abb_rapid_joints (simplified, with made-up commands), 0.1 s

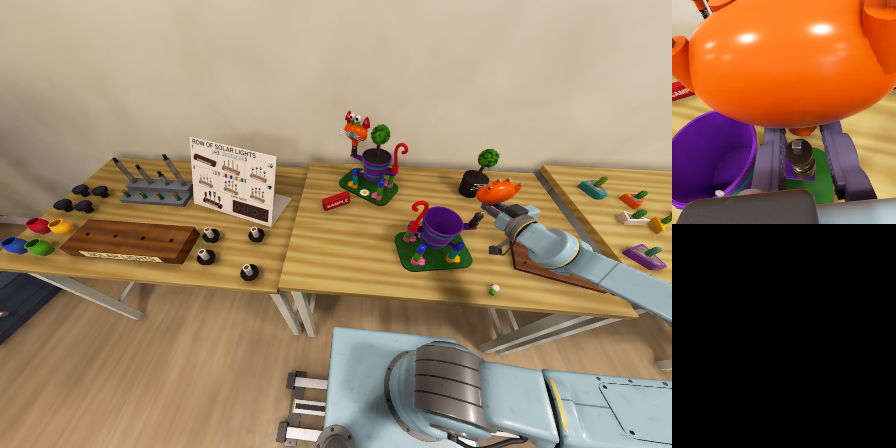R joints 100 66 82 131 -38 -11 -32, 496 -196 228, 90 36 -24, 38 -93 1, 24. Torso joints 511. Base. Camera 16 192 693, 63 6 -78, 10 -100 0
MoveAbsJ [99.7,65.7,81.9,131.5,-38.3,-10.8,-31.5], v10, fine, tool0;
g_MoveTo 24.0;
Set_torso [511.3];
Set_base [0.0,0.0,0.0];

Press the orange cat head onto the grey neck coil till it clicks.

MoveAbsJ [98.6,65.6,79.5,133.4,-36.6,-16.0,-31.3], v150, fine, tool0;
g_MoveTo 14.5;
Set_base [0.0,-0.2,0.0];
